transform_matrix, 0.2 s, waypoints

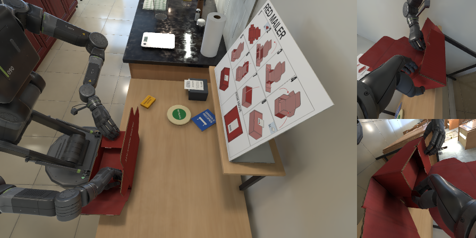R 486 -373 855, 53 6 -85, 2 100 9, 0, tips 16 41 123, 22 54 125, 4 52 125, -12 50 120, -28 52 109. L 424 -153 869, 57 -26 -78, -25 85 -47, 56, tips 15 -12 124, 20 -84 125, 4 -81 125, -12 -83 122, -28 -84 109. Base. Camera 686 -585 1647, 6 56 -82, 100 1 7
right matrix: -0.850 0.020 0.527 0.486 0.063 0.996 0.063 -0.373 -0.524 0.086 -0.848 0.855; gripper: 0.000; thumb: 0.016 0.041 0.123; index: 0.022 0.054 0.125; middle: 0.004 0.052 0.125; ring: -0.012 0.050 0.120; little: -0.028 0.052 0.109
left matrix: -0.785 -0.250 0.567 0.424 -0.461 0.847 -0.265 -0.153 -0.414 -0.469 -0.780 0.869; gripper: 0.056; thumb: 0.015 -0.012 0.124; index: 0.020 -0.084 0.125; middle: 0.004 -0.081 0.125; ring: -0.012 -0.083 0.122; little: -0.028 -0.084 0.109
base: 0.000 0.000 0.000

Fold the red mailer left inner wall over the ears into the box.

right matrix: -0.850 0.017 0.527 0.486 0.060 0.996 0.064 -0.373 -0.524 0.086 -0.847 0.854; thumb: 0.016 0.068 0.110; index: 0.019 0.033 0.114; middle: 0.004 0.048 0.123; ring: -0.012 0.047 0.119
left matrix: -0.865 -0.135 0.484 0.430 -0.335 0.873 -0.355 -0.155 -0.374 -0.469 -0.800 0.861; gripper: 0.045; thumb: 0.015 -0.021 0.123; index: 0.021 -0.081 0.125; middle: 0.004 -0.080 0.125; ring: -0.012 -0.078 0.122; little: -0.028 -0.080 0.109
base: 0.000 0.000 -0.001
